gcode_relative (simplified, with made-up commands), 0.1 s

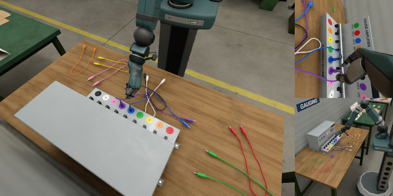R 622 -76 945, 23 -45 -86, 89 46 0, 16, tips 15 25 124, 15 69 126, 7 42 71. Camera 929 135 1447, -51 -20 -83, -35 94 -1

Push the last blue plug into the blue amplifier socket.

G91 G1 X-1.4 Y-0.4 Z1.3 A0.0 B0.0 C0.0 S16.3
